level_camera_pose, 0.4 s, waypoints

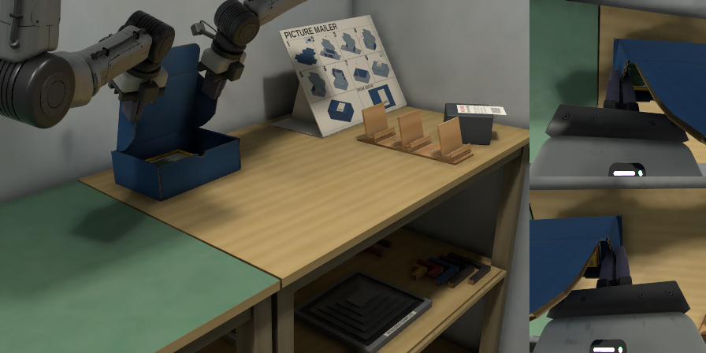R -125 311 1320, -37 88 29, 56 -4 83, 2. L -272 312 1154, -34 88 33, 75 4 66, 2. Base. Camera 488, -1 37 93, 100 2 0
R469578580463588529556496583002 L432578539466588533575504566002 B500500500

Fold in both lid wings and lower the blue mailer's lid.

R470581576456580541572504569000 L436581538454580538560496580000
